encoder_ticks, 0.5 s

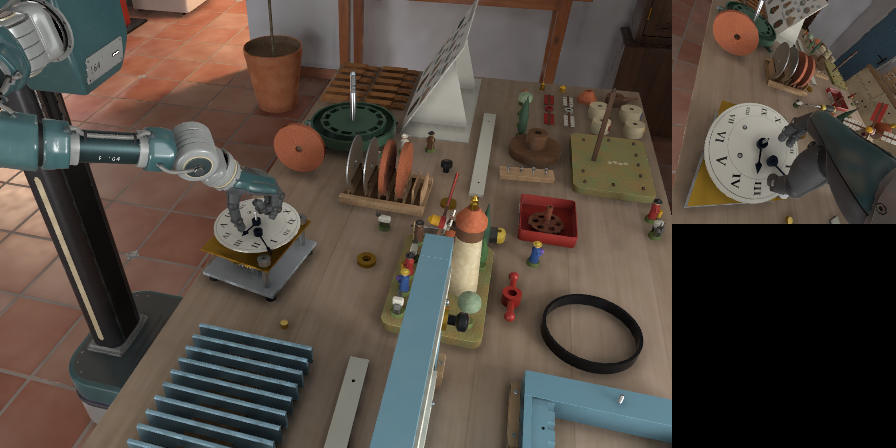R joints 99 66 -116 107 104 -37 -26, 506 -199 950, 0 0 -100, 56 83 0, 49, tips 15 16 125, 24 80 126, 6 80 126, -10 40 66, -21 39 59. Torso joints 735. Base. Camera 888 -1004 1622, -21 76 -62, 97 25 -2
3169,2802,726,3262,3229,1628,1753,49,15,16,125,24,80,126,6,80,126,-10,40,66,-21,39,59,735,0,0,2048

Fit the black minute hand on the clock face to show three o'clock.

3164,2795,709,3245,3273,1645,1678,31,15,23,125,24,69,126,6,70,126,-10,41,66,-21,40,59,733,0,0,2048
